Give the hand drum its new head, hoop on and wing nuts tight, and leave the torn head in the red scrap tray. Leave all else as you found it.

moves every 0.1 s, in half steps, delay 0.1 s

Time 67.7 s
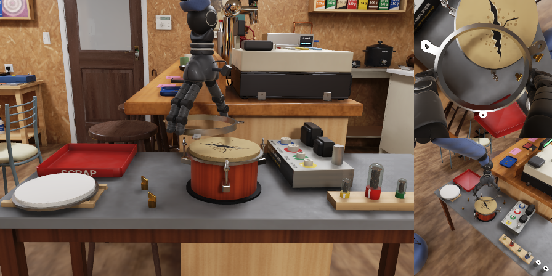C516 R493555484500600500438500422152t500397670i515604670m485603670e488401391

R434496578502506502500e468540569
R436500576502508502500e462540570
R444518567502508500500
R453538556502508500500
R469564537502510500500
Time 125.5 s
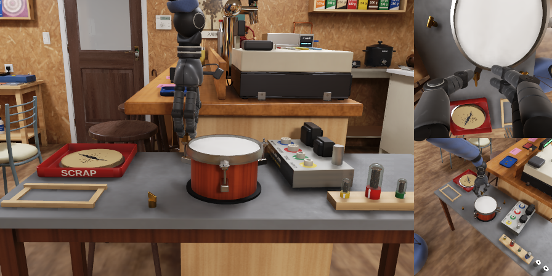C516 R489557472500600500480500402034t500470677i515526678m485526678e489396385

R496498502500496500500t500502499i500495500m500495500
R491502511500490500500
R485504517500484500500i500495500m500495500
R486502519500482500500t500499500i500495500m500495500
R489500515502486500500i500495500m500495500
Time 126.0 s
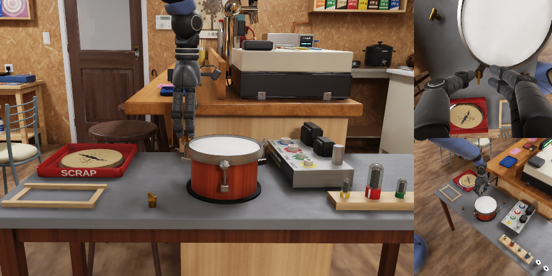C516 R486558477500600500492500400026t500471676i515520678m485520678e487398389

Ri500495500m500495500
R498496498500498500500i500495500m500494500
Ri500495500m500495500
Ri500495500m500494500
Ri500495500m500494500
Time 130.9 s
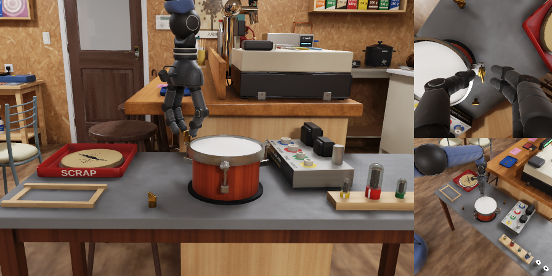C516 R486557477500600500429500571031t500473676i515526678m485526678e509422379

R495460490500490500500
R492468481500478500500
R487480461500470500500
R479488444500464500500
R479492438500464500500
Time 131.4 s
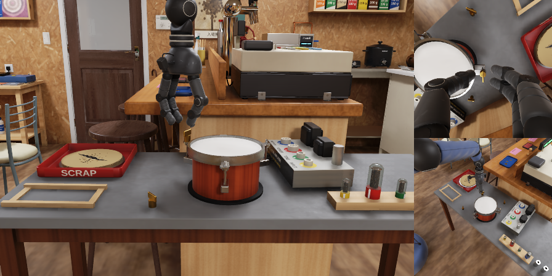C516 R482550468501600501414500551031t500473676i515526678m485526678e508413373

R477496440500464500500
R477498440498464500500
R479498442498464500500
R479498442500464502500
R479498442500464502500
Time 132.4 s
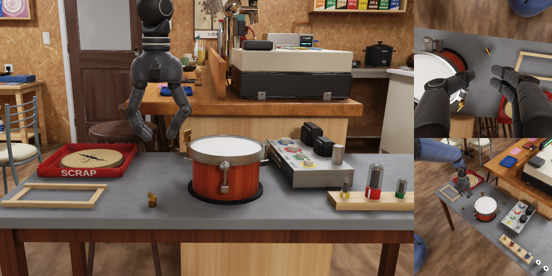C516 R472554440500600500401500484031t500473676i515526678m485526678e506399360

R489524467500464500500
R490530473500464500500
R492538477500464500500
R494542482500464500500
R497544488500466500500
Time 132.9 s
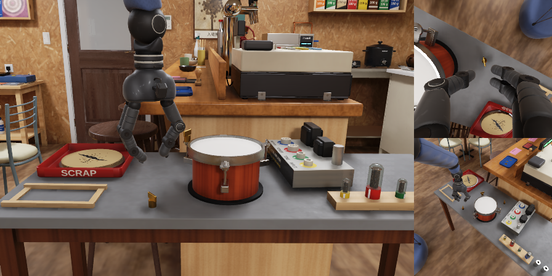C516 R470564434500600500413500451031t500473676i515526678m485526678e506401363

R495548490500466500500
R497548494500468500500
R500536496500476500500
R500526498502484500500
R500518496
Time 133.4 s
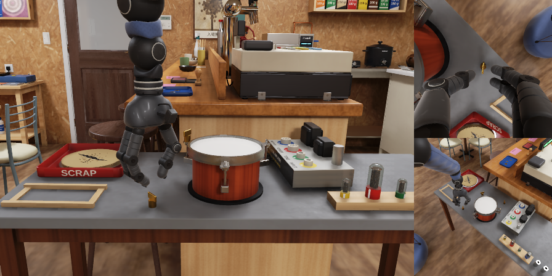C516 R469575434500600500426500433031t500473676i515526678m485526678e507407369

R500512496500498500500
R498506498
R498504498
hold
hold
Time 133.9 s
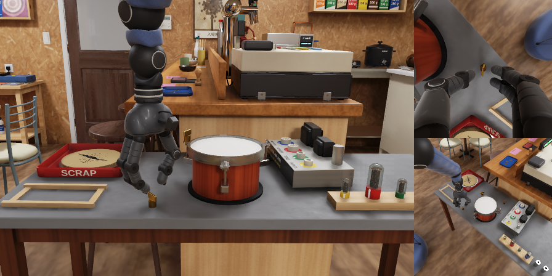C516 R469578434500600500427500432031t500473676i515526678m485526678e508409370

hold
R500506496500508500500t500504500i500495500m500495500
R500518496500514500500
R500530498502510500500t500504500i500495500
R500534498502506500500t500504500i500495500m500495500
R500522498500502500500t500504500i500495500m500495500
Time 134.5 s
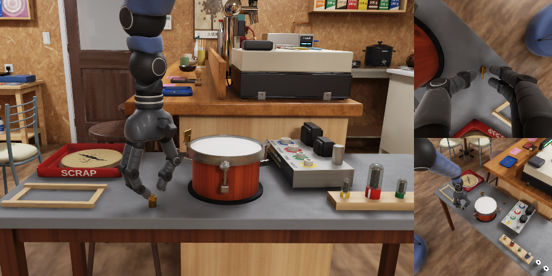C516 R469583433500600500422500437022t500477676i515521678m485522678e509414373

Rt500504500i500495500m500495500
Rt500504500i500495500m500495500
Rt500504500i500495500m500495500
Rt500504500i500495500m500495500
Rt500504500i500495500m500495500
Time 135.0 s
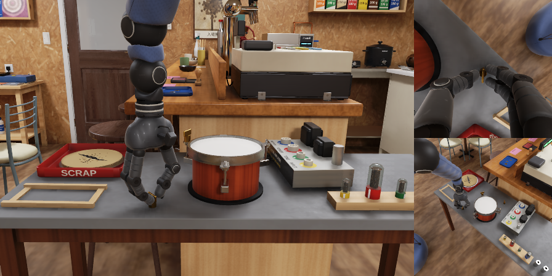C516 R469585433500600500422500438007t500483676i515513678m485514678e509415373

Rt500504500i500495500m500495500
Rt500504501i500495500m500495500
Rt500501500i500499500m500499500
Rt500503498i500497498m500498498
Rt500506496i500495497m500495497
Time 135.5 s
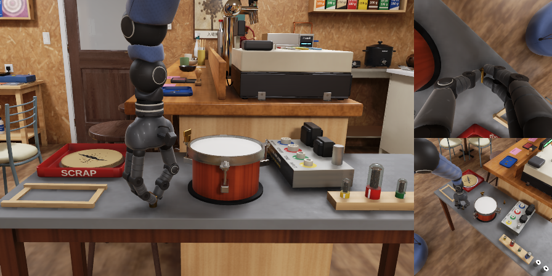C516 R469585433500600500422500438003t500486677i515510679m485511679e509415373

Rt500507496i500494497m500494497
R500492496t500507497
R500474496500498500500
R500452498500492500500t500506498
R498428498500482500500
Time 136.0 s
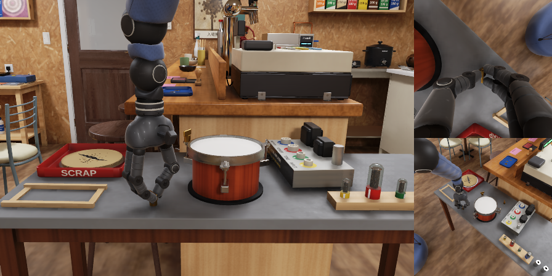C516 R470580433500600500423500436001t500486676i515509678m485510678e508411371

R498410496500474500500
R504398496500470500500
R512402497500468500500
R526412498500466500500
R544428496500466500500
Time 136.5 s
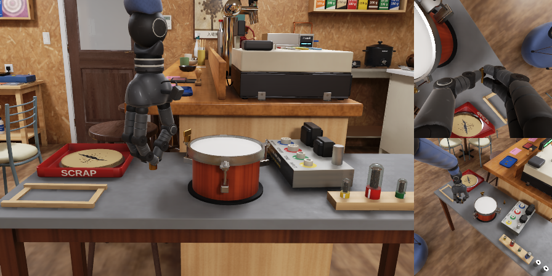C516 R471557433500600501442501418001t500486676i515509678m485510678e502392358

R564446495500466500500
R578466493500466500500
R590482494500468500500
R596494494500470500500
R590504492500472498500
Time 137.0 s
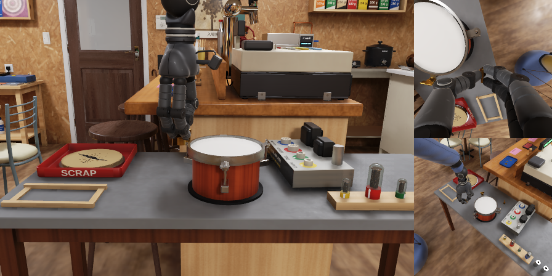C516 R492547432500600500471500404001t500486676i515509678m485510678e499384350

R572510494500476498500
R540512495500482498500
R516514497502488498500
R502512498
R500510498500498500500
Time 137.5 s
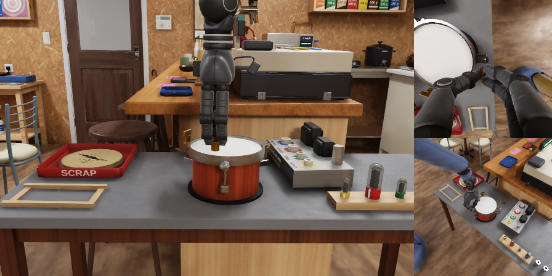C516 R505551431500600500488500401001t500486676i515509678m485510678e499385351

R498506498
R498504498
hold
hold
hold
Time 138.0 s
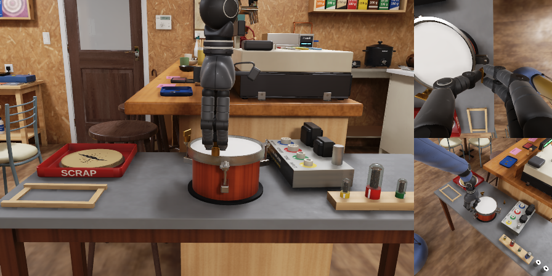C516 R505553431500600500489500401001t500486676i515509678m485510678e500386352

R500496496
hold
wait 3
R513498493
R525500488
R525500488
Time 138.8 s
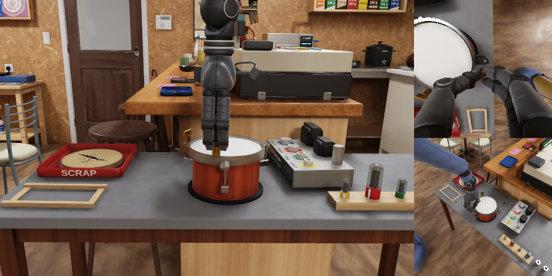C516 R508553430500600500489500401001t500486676i515509678m485510678e500386351

R519500490
R509502493
R500502496
R498502498
R498502498
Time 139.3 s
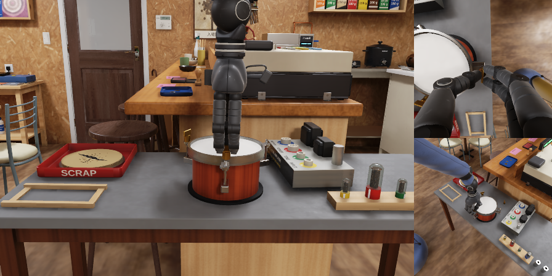C516 R511555429500600500489500401001t500486676i515509678m485510678e501387351

R500506498
R500510498
hold
hold
R498496496
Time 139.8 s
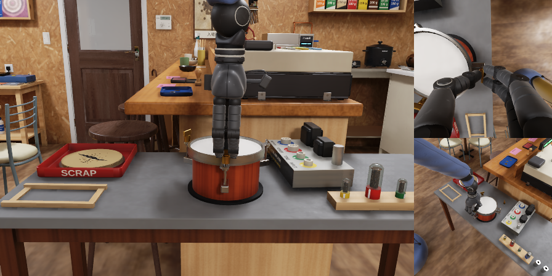C516 R511557429500600500489500401001t500486676i515509678m485510678e501388352

hold
Rt500505498i500496498m500496498
Rt500502500i500499500m500499500
R500498498t500499500i500501500m500501500
Rt500498500i500502500m500502500
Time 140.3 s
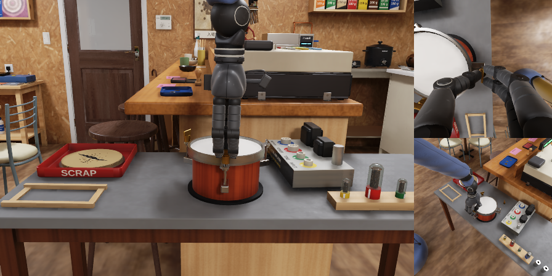C516 R511557429500600500489500401002t500486676i515510678m485511678e501388352

Rt500497500i500503500m500503500
Rt500496500i500504500m500504500
Rt500487500i500514500m500513500
Rt500489500i500514500m500513500
hold
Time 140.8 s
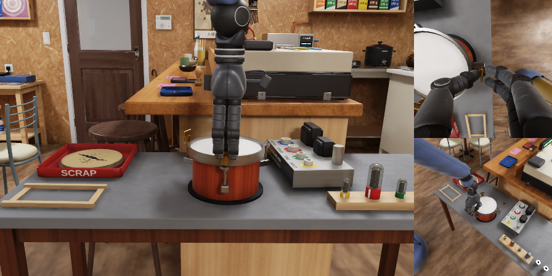C516 R511557429500600500489500401020t500477676i515519678m485519678e501388352

Ri500505500
hold
hold
R511494485
R520490472
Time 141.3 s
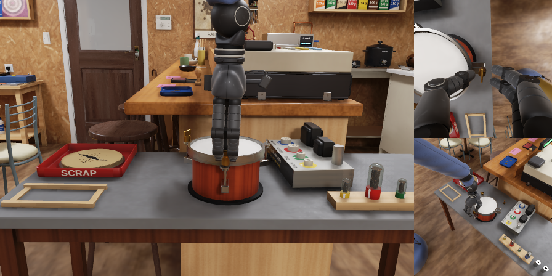C516 R512557428500600500489500401032t500472676i515526678m485526678e501388351

R518492458
R510496451
R490498451t500502500
R469498461
R452498484t500504500
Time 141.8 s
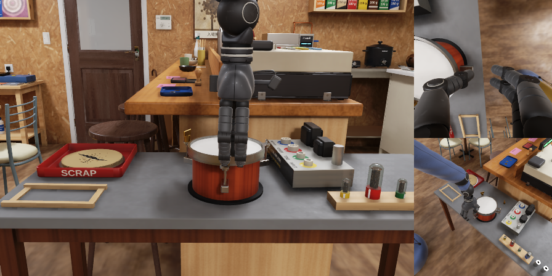C516 R510556416500600501488501401032t500472677i515526678m485526678e501384344

R449498510
R463498535
R484500550t500499500
R512500549t500496500
R533498537t500495501
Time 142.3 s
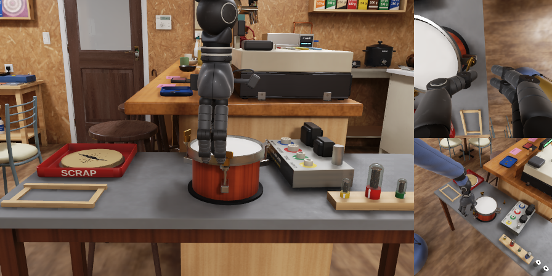C516 R506556426500600500489500401028t500476675i515526678m485526678e501386350

R545498512t500494501
R547496486t500494501
R537496463t500496501
R516496448
R489498447t500502500
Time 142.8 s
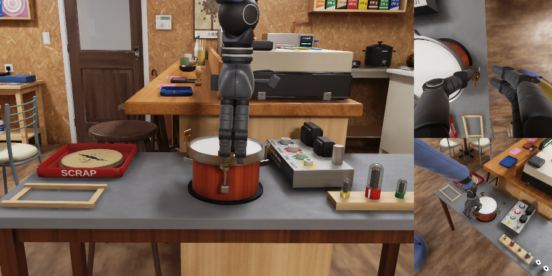C516 R514556422500600500489500401037t500467677i515526678m485526678e501385347

R468498459
R452498484t500505499
R451498510t500505499
R463498535
R484500550t500501500
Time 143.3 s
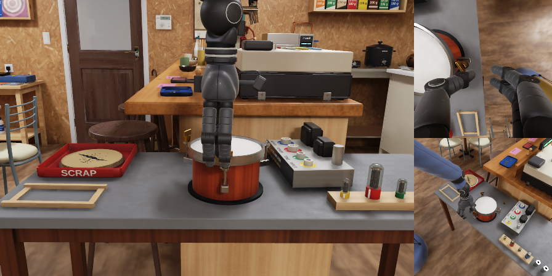C516 R505556420500600500489500401029t500475676i515526678m485526678e500384347

R510500549
R533498537t500497501
R545496512t500495501
R549496488t500495501
R537496463t500496501
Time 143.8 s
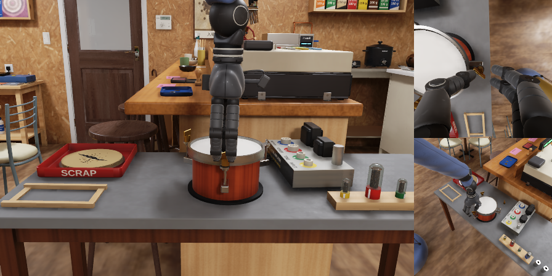C516 R512557427500600500489500401033t500471677i515526678m485526678e501387351

R515496446
R489498445t500501500
R468498459
R452498484t500504499
R449498508t500504499
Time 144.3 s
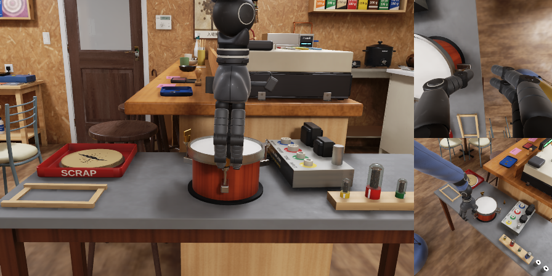C516 R507557417500600501488501401033t500471677i515526678m485526678e500384345

R463498533t500503499
R484498550t500501500
R512500549
R531498539t500497501
R545496514t500495502
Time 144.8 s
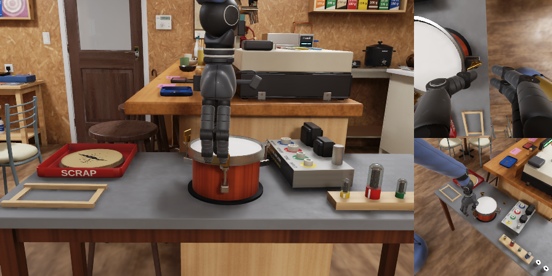C516 R508557428500600500489500401029t500475676i515526678m485526678e501387352

R547496488t500495502
R537496463t500496501
R515496446
R489498447
R468498457t500503499
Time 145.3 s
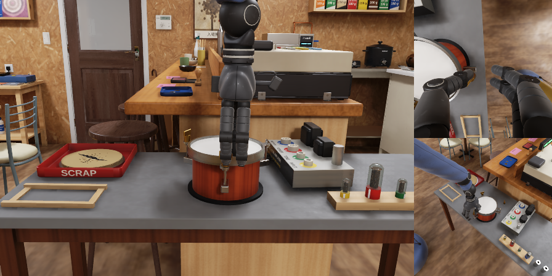C516 R513557419500600501489501401036t500468678i515526678m485526678e501385346

R454498482t500504499
R451498508t500504499
R463498533t500503499
R482500548t500501500
R510500549
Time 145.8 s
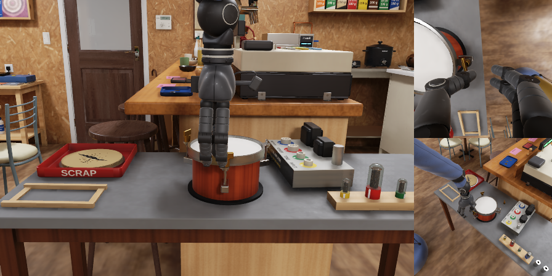C516 R504557422500600500489500401028t500476675i515526678m485526678e500385349

R531498539t500497501
R543496512t500495501
R545496488t500494502
R533496483
R515496487
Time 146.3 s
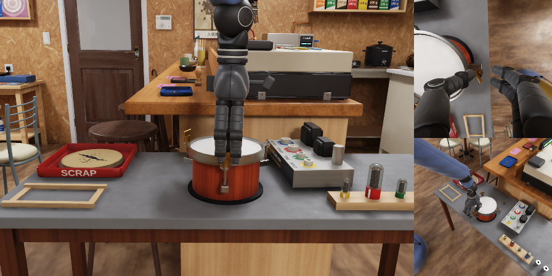C516 R513557426500600500489500401034t500470677i515526678m485526678e501387351

hold
Rt500502499
hold
Rt500503499
Rt500502499i500496500m500496500
R492500505500494500500i500495500m500495500
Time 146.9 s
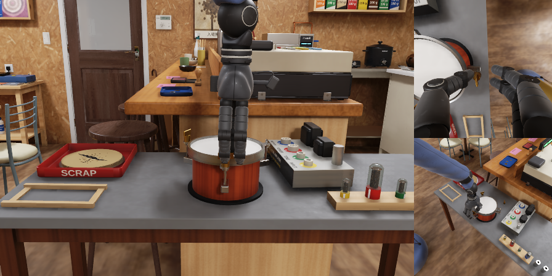C516 R514557425500600500489500401035t500469677i515526678m485526678e501387350

R485502513500488500500i500495500
R481504518500484500500i500495500m500495500
R483504515500484500500i500495500m500495500
R489500509i500495500m500495500
Ri500495500m500495500
